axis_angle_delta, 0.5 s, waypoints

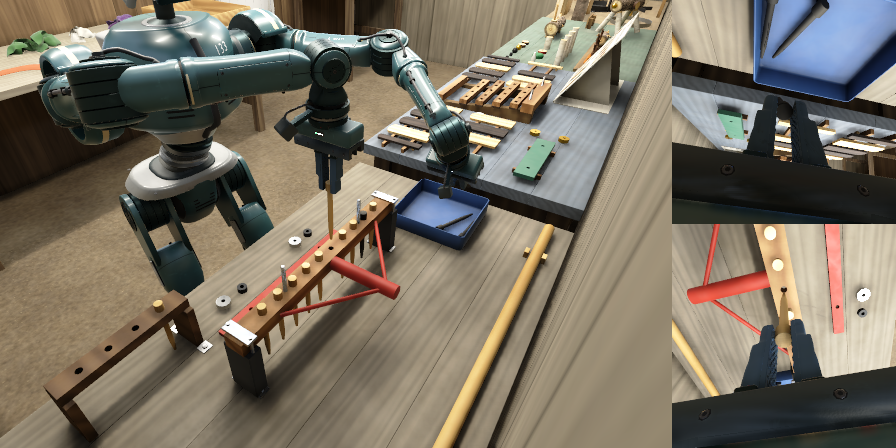R 493 12 294, 1 0 -100, -99 -17 -1, 14. L 559 370 164, -10 59 -80, -99 -17 0, 14. Base. Camera 953 -438 702, -56 56 -61, 71 70 -1

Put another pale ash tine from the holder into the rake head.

right position: 0.0 -0.1 -0.9; rotation: 0.68 -0.67 -0.28 0.1; gripper: 0.0
left position: 0.0 0.5 -4.2; rotation: 1.00 0.06 0.00 4.0; gripper: 0.0
base: 0.0 0.0 0.0
